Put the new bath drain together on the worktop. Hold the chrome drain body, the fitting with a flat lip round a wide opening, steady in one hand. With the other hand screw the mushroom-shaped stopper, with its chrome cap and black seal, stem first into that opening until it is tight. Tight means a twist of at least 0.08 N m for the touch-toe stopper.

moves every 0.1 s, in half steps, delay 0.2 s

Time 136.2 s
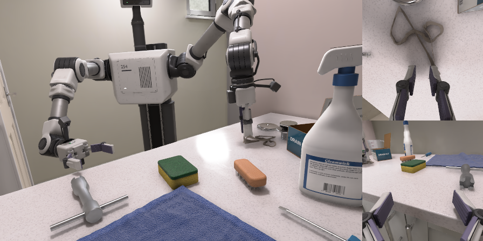C515 R438559388586499450450500414096e389501469 L545556412506600500496500400023e553454475

L511514502498500501500
L509510504
L515506505
L523502502
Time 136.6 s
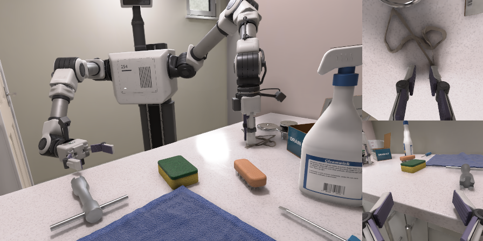C515 R438559388586499450450500414096e389501469 L548561412503600500496500400023e556458474

L527496502
L527490502
L521482503
L508472505
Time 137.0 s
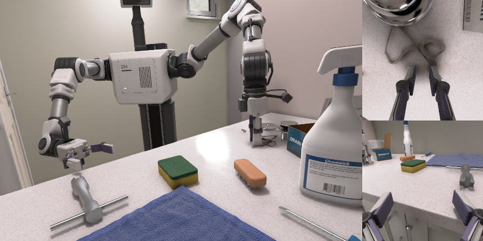C515 R438559388586499450450500414096e389501469 L553561411503600499496500400023e560460476

L499466503
L498466504
L498476504
L498488504
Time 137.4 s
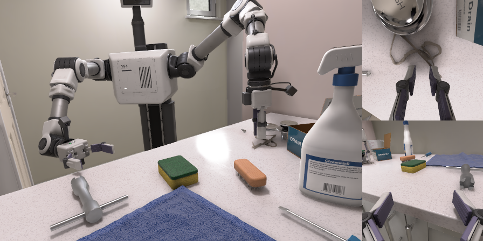C515 R438559388586499450450500414096e389501468 L555555411504600499496499400023e561458479

hold
hold
hold
hold
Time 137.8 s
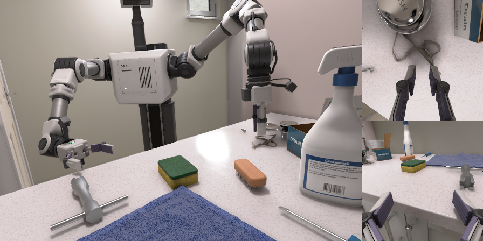C515 R438559388586499450450500414096e389501468 L555553411504600499496500400023e561457479

hold
L499478503500500500540
L494458502500500500540
L473440498500500500540
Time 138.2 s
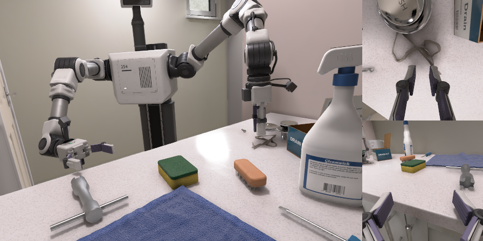C515 R438559388586499450450500414096e389501469 L555553411504600500496500400023e561457479

L449432494500500500540
L430436490500500500533
L426448488
L440462491
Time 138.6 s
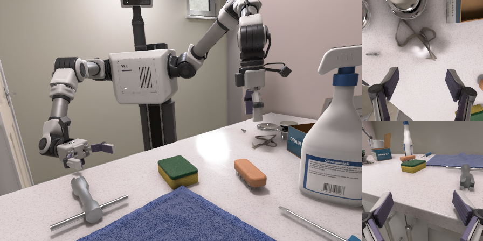C515 R438559388586499450450500414096e389501468 L545539410504600499496499400091e553448480

L459476495
L480488498
hold
hold
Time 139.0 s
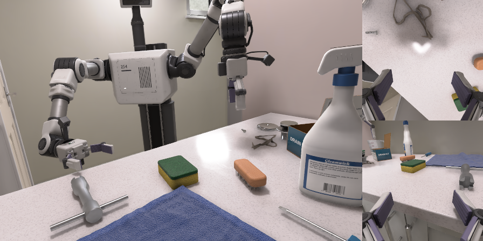C515 R438559388586499450450500414096e389501468 L536533408504600500496500400095e544443478

L498498504500500500500
hold
hold
hold
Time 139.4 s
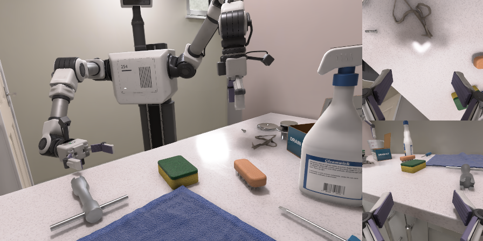C515 R438559388586499450450500414096e389501469 L536533408504600500496500400095e544443478

hold
hold
hold
hold
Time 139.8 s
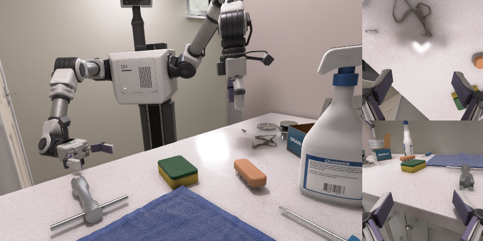C515 R438559388586499450450500414096e389501469 L536533408504600500496500400095e544443478

hold
hold
hold
hold
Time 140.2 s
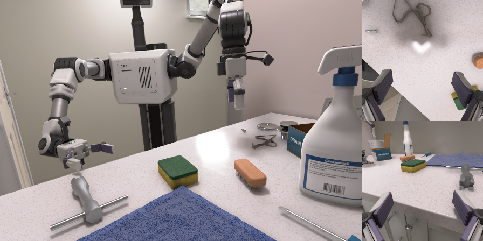C515 R438559388586499450450500414096e389501469 L536533408504600500496500400095e544443478

done
